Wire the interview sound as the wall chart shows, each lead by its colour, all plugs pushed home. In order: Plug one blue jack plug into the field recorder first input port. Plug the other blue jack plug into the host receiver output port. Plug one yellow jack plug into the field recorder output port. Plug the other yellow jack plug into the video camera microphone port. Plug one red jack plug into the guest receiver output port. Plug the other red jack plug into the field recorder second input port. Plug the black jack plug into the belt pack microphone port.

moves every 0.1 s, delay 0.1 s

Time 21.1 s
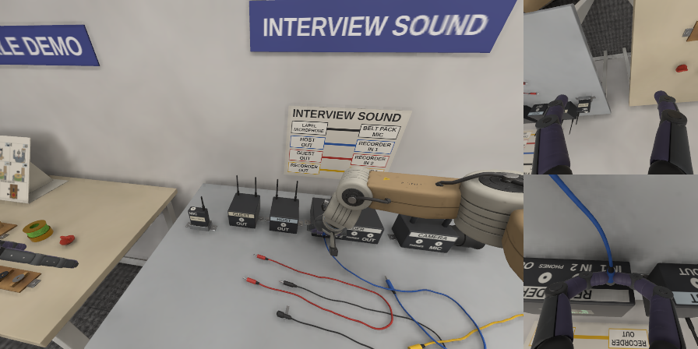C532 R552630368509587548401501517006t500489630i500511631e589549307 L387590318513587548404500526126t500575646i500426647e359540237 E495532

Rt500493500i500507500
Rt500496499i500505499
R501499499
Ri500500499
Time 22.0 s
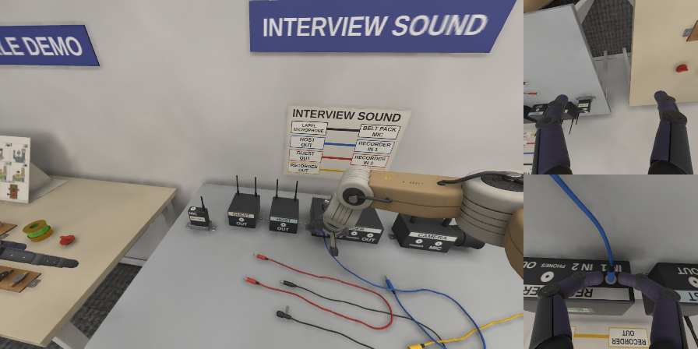C532 R552629367509587548401500517019t500482629i500517630e589548307 L387590318513587548404500526126t500575646i500426647e359540237 E495532

R511483482500499500500
R525487478499497500500
R540490474499496500500
R549493468499495501500
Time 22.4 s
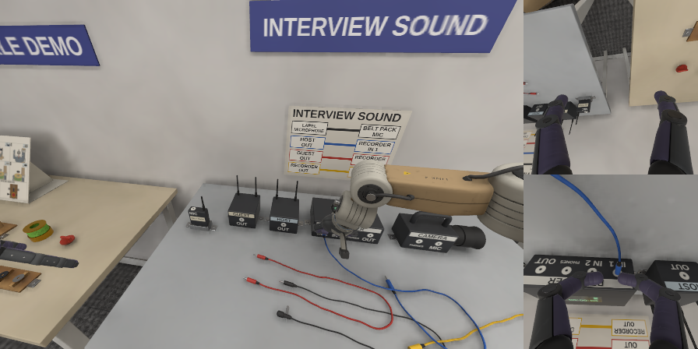C532 R557622360508587549401500515019t500482629i500517630e597544305 L387590318513587548404500527126t500575646i500426647e359540237 E495532

R550497463499495501500e555496465
R548500458499495500500
R542503453499495500500
R536507450499495500500
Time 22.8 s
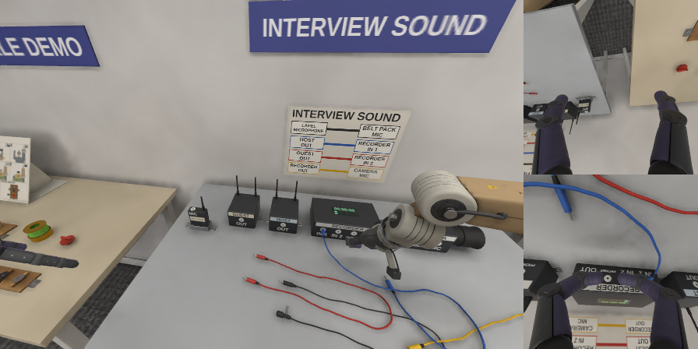C532 R576621345504587549400500507019t500482629i500517630e620543290 L387590318513587548404500527126t500575646i500426647e358540237 E495532

R526509455499495500500
R517510462499496500500
R509510474
R505510482499498500500
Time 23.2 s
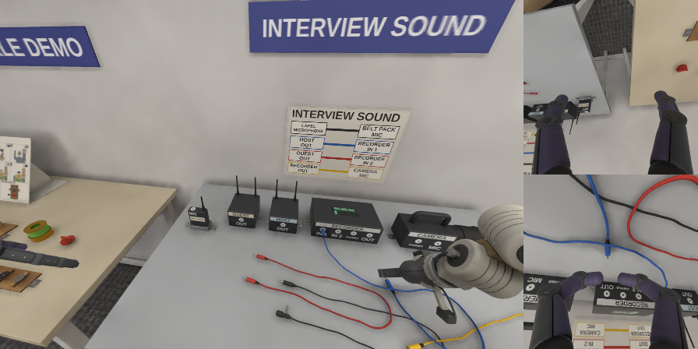C532 R588625327500588548400500501019t500482629i500517630e634546272 L387590318513587548404500527126t500575646i500426647e358540238 E495532

R502508489
R501504495
hold
hold
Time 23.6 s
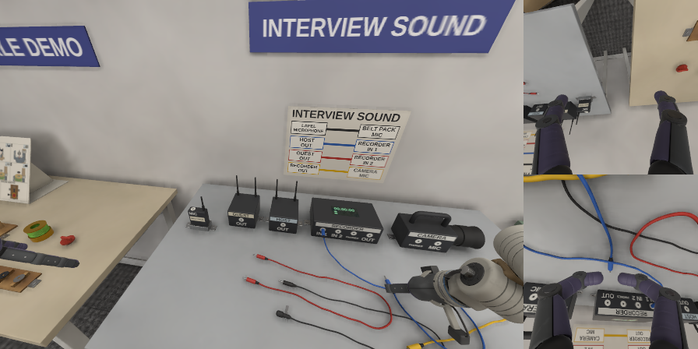C532 R589629322499588548400500499019t500482629i500517630e636548267 L387590318513587548404500527126t500575646i500426647e358540238 E495532

R500499499
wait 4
R499499500
hold
hold
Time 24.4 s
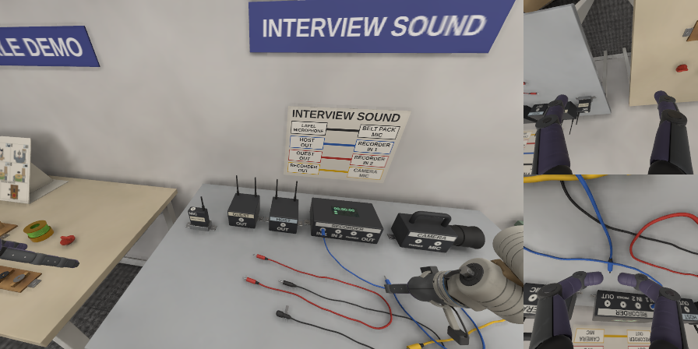C532 R589629322499588547400500499019t500482630i500517630e636548268 L387590318513587548404500526126t500575646i500426647e358540238 E495532

hold
R500502503
R500505508
R500507512501500500500
R500508513
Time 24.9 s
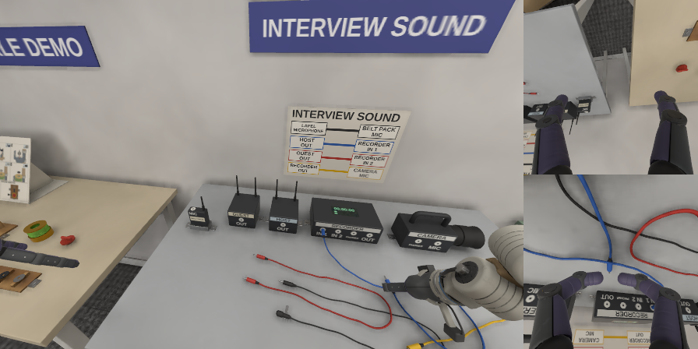C532 R589630324499588547400500499019t500482629i500517630e636548269 L387590318513587548404500526126t500575646i500426647e358540238 E495532

R500510513
R500511512
R500511508
R500511505
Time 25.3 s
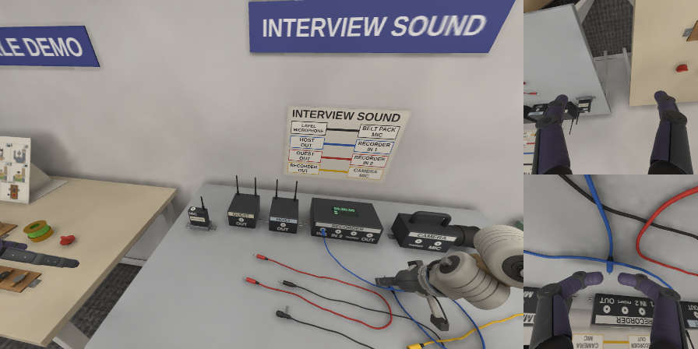C532 R588635330499588548400500499019t500482629i500517630e634550272 L387590318513587548404500526126t500575646i500426647e358540238 E495532

R500509502
R500506500
R500503494
R500500489t500505500i500495500
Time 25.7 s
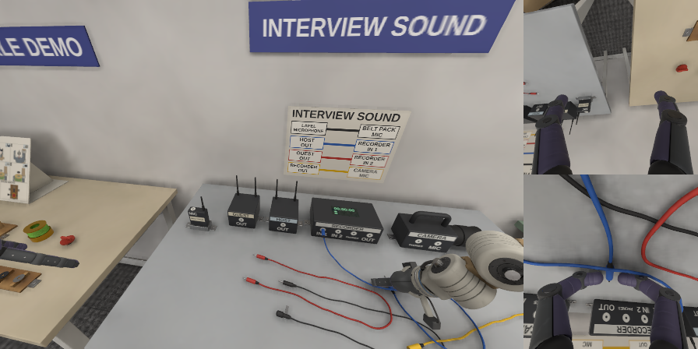C532 R588639331499588548400500499019t500482629i500517630e633552273 L387590318513587548404500526126t500575646i500426647e358540238 E495532

R501500490
R501501496
Rt500503500i500495500
R500502499e498498504
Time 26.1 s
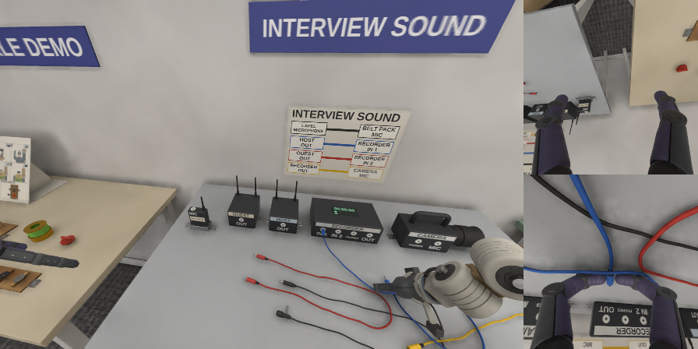C532 R588640329499588548400500499010t500486629i500513630e634553272 L387590318513587548404500526126t500575646i500426647e358540238 E495532

Rt500503501i500496501
Rt500501499i500496498
Rt500508495i500486491
Rt500514491i500477484
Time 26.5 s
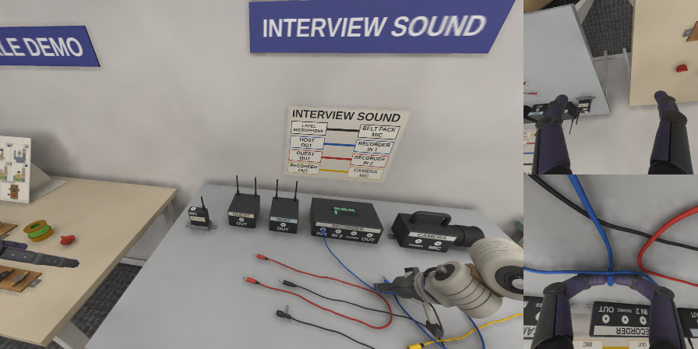C532 R588640329499587548400500499007t500488629i500511630e634552272 L387590318513587548404500526126t500575646i500426647e358540238 E495532

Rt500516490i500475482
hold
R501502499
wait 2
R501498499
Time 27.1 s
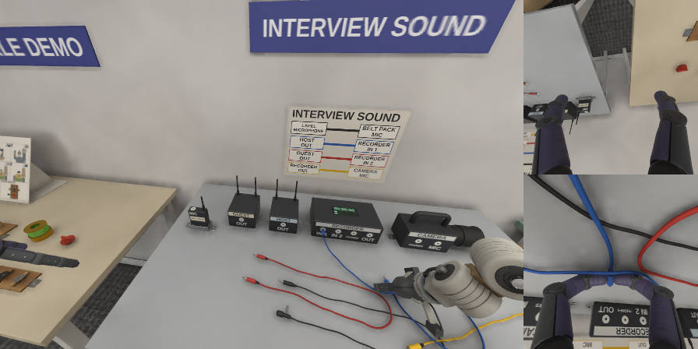C532 R588640329499588548400500499005t500488629i500510630e634552272 L387590318513587548404500526126t500575646i500426647e358540238 E495532

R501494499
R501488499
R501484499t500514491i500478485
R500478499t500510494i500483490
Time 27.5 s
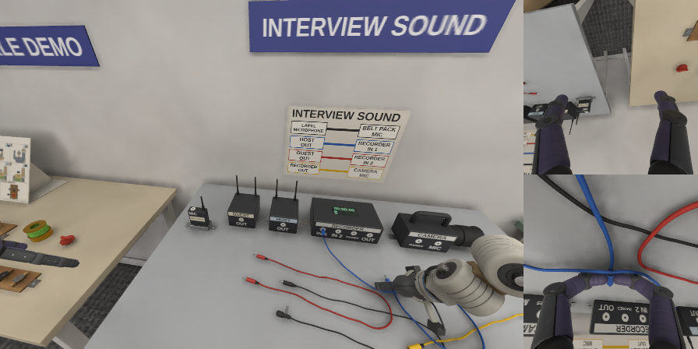C532 R588638328499588548400500499005t500489629i500510630e634551272 L387590318513587548404500527126t500575646i500426647e358540238 E495532

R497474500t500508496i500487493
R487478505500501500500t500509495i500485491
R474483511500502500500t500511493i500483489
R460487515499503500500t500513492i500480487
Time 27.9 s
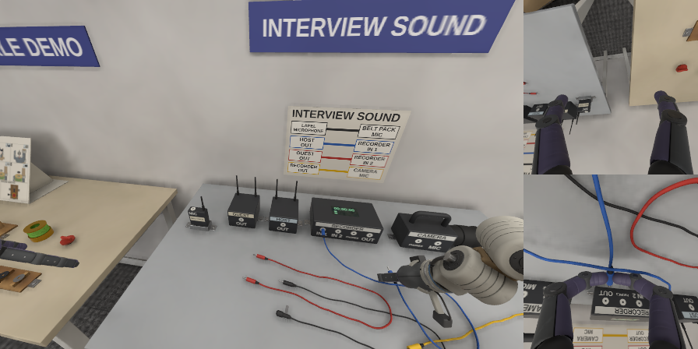C532 R586629330499587549400499499005t500488630i500510631e633548274 L387590318513587548404500526126t500575646i500426647e358540238 E495532

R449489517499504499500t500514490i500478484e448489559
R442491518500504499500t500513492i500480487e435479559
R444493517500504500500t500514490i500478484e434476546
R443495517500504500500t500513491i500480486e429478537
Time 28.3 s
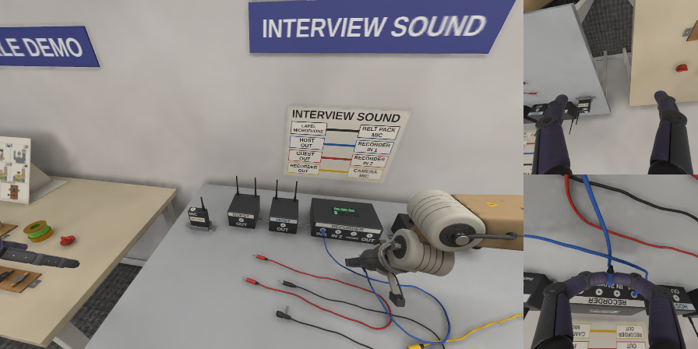C532 R566625337502588548400500504005t500489630i500510631e613543296 L387591318513587548404500526126t500575646i500426647e358540237 E495532

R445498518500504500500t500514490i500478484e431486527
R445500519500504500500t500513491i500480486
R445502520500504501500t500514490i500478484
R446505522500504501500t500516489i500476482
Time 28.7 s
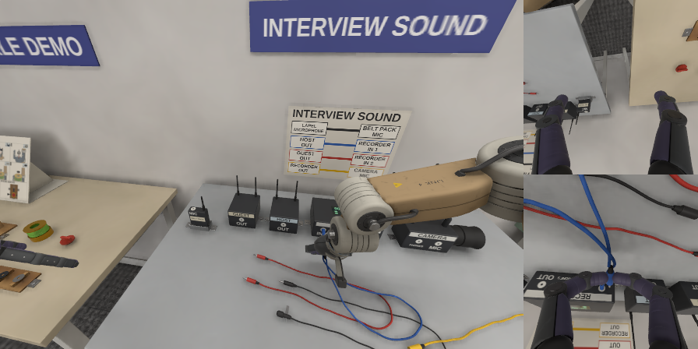C532 R542624345505588547401500510005t500489630i500510631e585536308 L387590318513587548404500526126t500575646i500426647e359540237 E495532

R450507525500503501500t500517487i500474479
R461509524500502500500
R473508523501502500500
R485508519501501501500 L502498499
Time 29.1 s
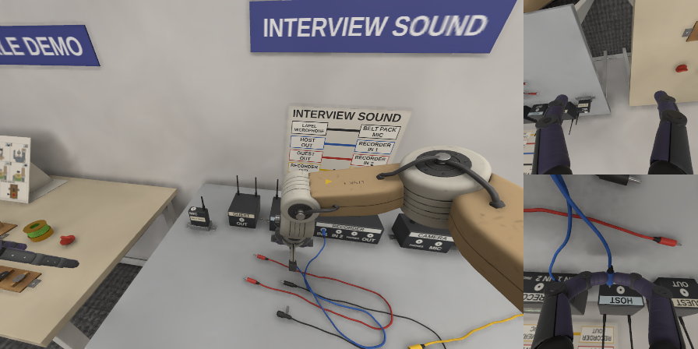C532 R521627356508588546401501516005t500489630i500510631e561541309 L387590318513587548404500526126t500575646i500426647e359540237 E495532

R495506514
R500504509
R502502506t500514490i500478484
Rt500511493i500483489
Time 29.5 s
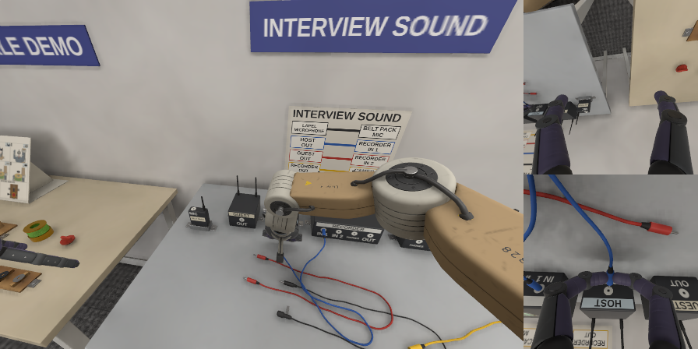C532 R517630363508588546401500517005t500489630i500510631e554545308 L387590318513587548404500526126t500575646i500426647e359540237 E495532

Rt500508495i500486492
hold
hold
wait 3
R503499498
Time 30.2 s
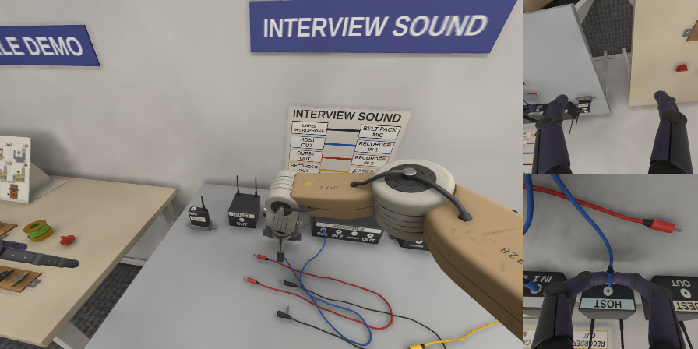C532 R517631364508588547401500517005t500488630i500510631e554545308 L387590318513587548404500526126t500575646i500426647e359540237 E495532

hold
hold
hold
R502499502498500500500
R503499506495500501500
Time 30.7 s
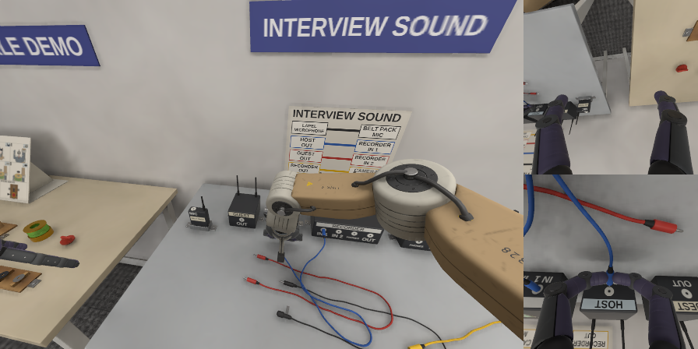C532 R517631363508588547401500517005t500488630i500510631e555545308 L387590318513587548404500526126t500575646i500426647e359540237 E495532

R503499507494500501500
R503498507496500501500
R503498506497500501500
R503498506498500500500
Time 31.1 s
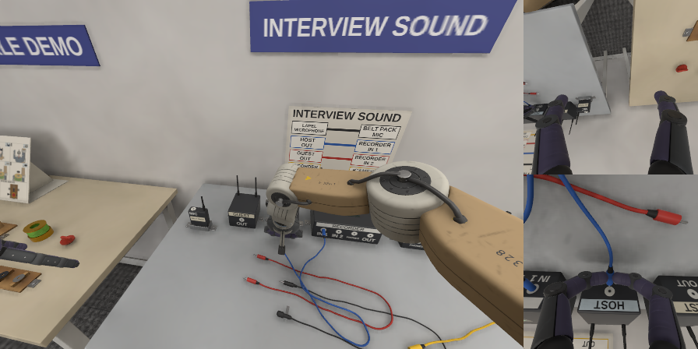C532 R518631366507591540401500517005t500488630i500510631e552546307 L387590318513587548404500526126t500575646i500426647e359540237 E495532

R503498505499500500500
R502498503
R502498502
R502498502
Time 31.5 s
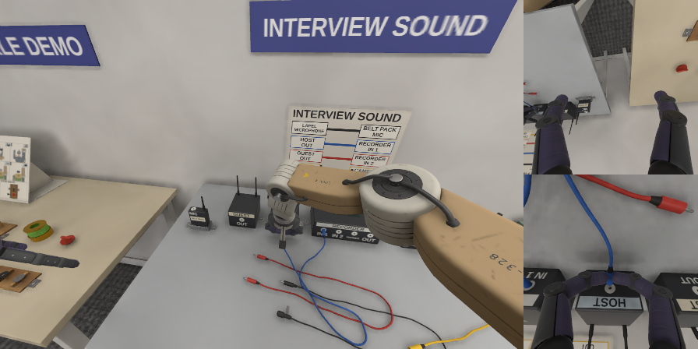C532 R518631369507592538401500517005t500488630i500510631e550547307 L387590318513587548404500526126t500575646i500426647e359540237 E495532

R502499502
R503499503
R503498504t500510493i500484489
R504498505t500512492i500481487
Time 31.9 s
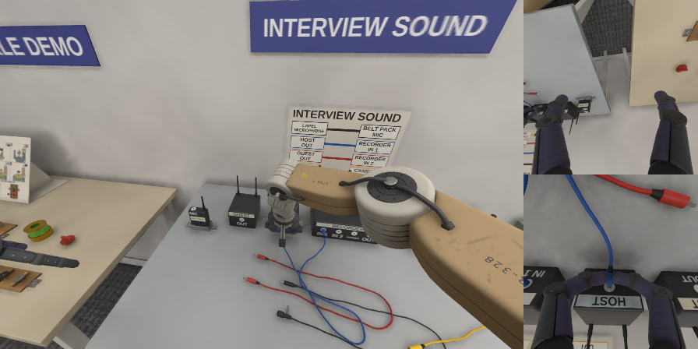C532 R518631371507592538401500517005t500488630i500510631e548548306 L387590318513587548404500526126t500575646i500426647e359540238 E495532

R503498504t500514491i500479485
R504497506t500515490i500477483
R504498506t500517488i500475480
R504498507t500517487i500474479
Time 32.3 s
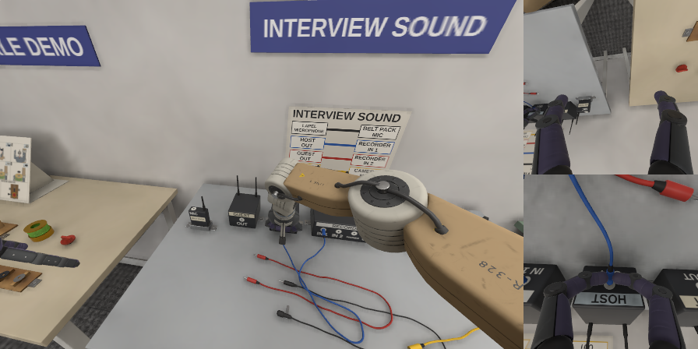C532 R519631373507592537401500517005t500488630i500510631e546549306 L387590318513587548404500526126t500575646i500426647e359540238 E495532

R505498507
R505498507
R505498507
R505497507
